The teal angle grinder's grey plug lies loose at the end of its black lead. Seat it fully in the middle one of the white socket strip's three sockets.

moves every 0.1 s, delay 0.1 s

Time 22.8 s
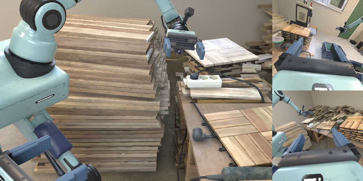C530 R472594356566507575575506434094e395532341 L539592470503507400401488496094e493529519

hold
L500502500501501499500
L500504499503502497500
L501509498506504493500
L502514498509506489500
L503518497511508486500
L502520497513509484500
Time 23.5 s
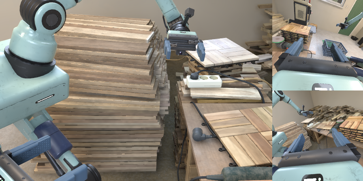C530 R472594356566507575575506434094e395532341 L539596469499514401400497501094e494529518

L503521497514509483500
L503522497514510483497
L503522497514510483500
L503522498514510483500
L503521498514509483500
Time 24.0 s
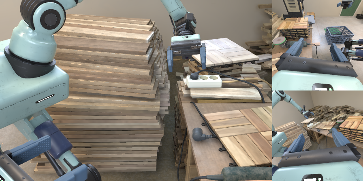C530 R472594356566507575575506434094e395532341 L541605468491534407403519516091e496529514

L504521498514509483500
L504521498514509483500
L504522498515510483500
L505521498515510483500
L505521499515510483497
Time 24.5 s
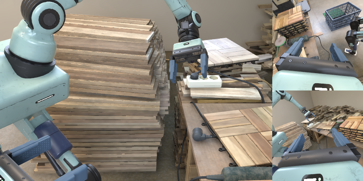C530 R472594356566507575575506434094e395532341 L542613467490553416413536533091e497527511

L505521499514509483500
L505521499514509483500
L505520499514509483500
L506520499514510483500
L506520499514510484500
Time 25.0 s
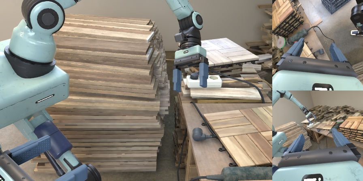C530 R472594356566507575575506434094e395532341 L544623467496573432431547555088e497523506

L506520499514510484497
L507520499514509483500
L506519499514509483500
L507519499514509483500
L507519499514509483500
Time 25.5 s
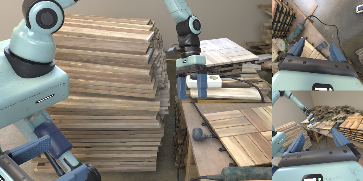C530 R472594356566507575575506434094e395532341 L547631466507585448452548573085e498522502

L507519499514510483500
L506519499514510483500
L507518498514510483500
L507518498514509483497
L508517499514509483500
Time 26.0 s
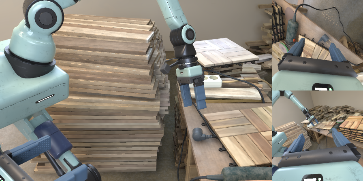C530 R472594356566507575575506434094e395532341 L550639466522591464475541588084e499523500

L507517499514509483500
L507517499514509483500
L507517498514509483500
L508517498514509483500
L508516498515510483500e512517487
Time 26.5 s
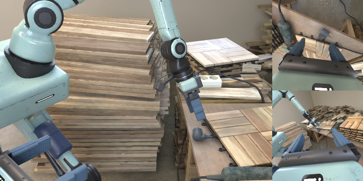C530 R472594356566507575575506434094e395532341 L553646465539589477493527596082e502527500

L507516498514510483500e512519486
L507515498514509484500e512520486
L506513498511507486500
L505510498509506489500
L503506499506504493500
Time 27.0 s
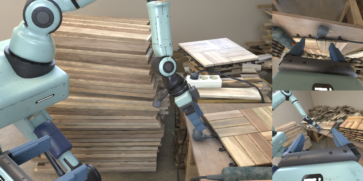C530 R472594356566507575575506434094e395532341 L556653464558581489512505599082e507537494

hold
hold
hold
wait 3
L505507499503500498469
L510514497506499497460
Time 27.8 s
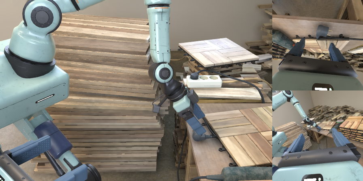C530 R472594356566507575575506434094e395532341 L557654464561578490515501599082e508538493

L516522495507499497460
L520525495507499497489
L518522497
L514517498
L508509500
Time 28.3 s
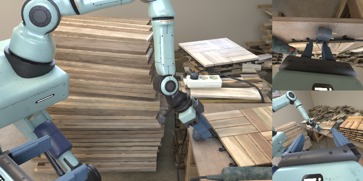C530 R472594356566507575575506434094e395532341 L563663463564576498513492599032e512548486

hold
hold
hold
L500500500500500500468
hold
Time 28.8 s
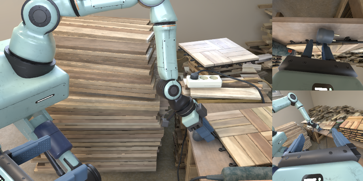C530 R472594356566507575575506434094e395532341 L565664463565576498513491599032e512549486

hold
hold
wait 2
R503502505500500501500 L499494500499499501500
R508504511500501503500 L498486499497498502500
R515508521501501506500 L497475498494496504500
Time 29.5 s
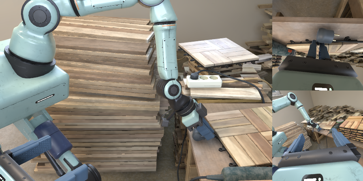C530 R472594356566507575574507434094e395532341 L565663463564577498513492599015e512549486

R520511529501502509496 L495468497491494505500
R524513536502501510500 L493469496488492507500
R526514539502502511500 L491475496485490508500
R527514540502502511500 L490483495483489509500
R527515541501502512496 L490488495482488510500
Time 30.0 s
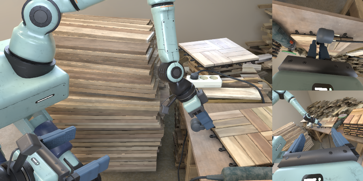C530 R482600371566515573571519432090e402530344 L562651461557582491501511599015e508536491

R527515541501502512500 L490491494482488511500
R527515541501502512500 L490491494482487511500
R527515540501502512500 L489491494482488511500
R527515540501502512496 L489491494482488510500
R526515540501502512500 L489491494481488510500
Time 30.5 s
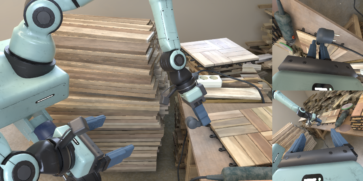C530 R493605387565524572565531431082e409530348 L558648459548586480481532593015e505532497

R526515540502502511500 L490491494481487511500
R526514540502502511500 L490490493481487511500
R527514540502502511496 L490490493481487511500
R527514540501502512500 L490490493481488510500
R527515540501502512500 L490490494481488510500
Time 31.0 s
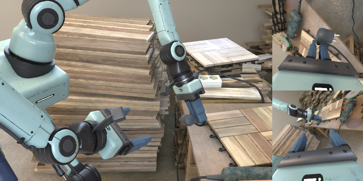C530 R505612406561534571557544430078e423534355 L553644456539584463457552574015e501533510

R527515540501502512500 L491489494482488510500
R526515540501502511496 L490489494482487511500
R526514540501503511500 L491489494482487511500
R526514540502503511500 L490490494481487511500
R526514541502502511500 L491489494481488511500
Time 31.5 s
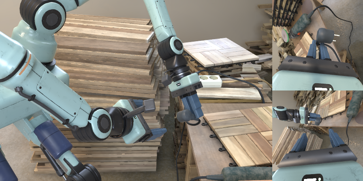C530 R516618423557543570546554429074e435538365 L549639454535578448437560549015e496537521

R527514540502502511497 L491489494481488510500
R526514539501502511500 L492489494482488510500
R524513537501502511500 L492490494483488510500
R520511531501502509500 L493491495486490508500
R515508522500502506500 L495493497489493506500
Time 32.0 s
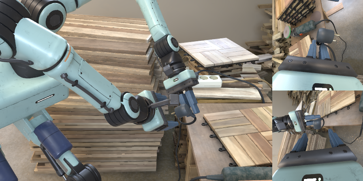C530 R526624439551550570535562430071e446542380 L545635451535568436422559521015e490543531

R508505512500501503500
hold
L500500500499499501500
hold
L500500500
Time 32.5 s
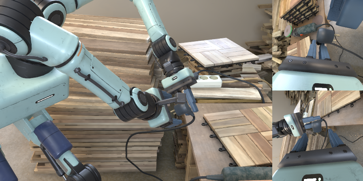C530 R528625442551551569533563430071e448543383 L545634451535566433420558515015e489545533

hold
hold
hold
hold
hold
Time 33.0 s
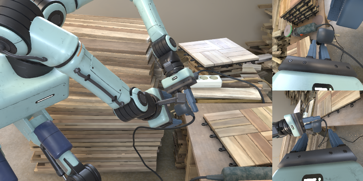C530 R528625442551551569533563430071e447543383 L545634451535566433420558515015e489545533

hold
hold
hold
hold
hold
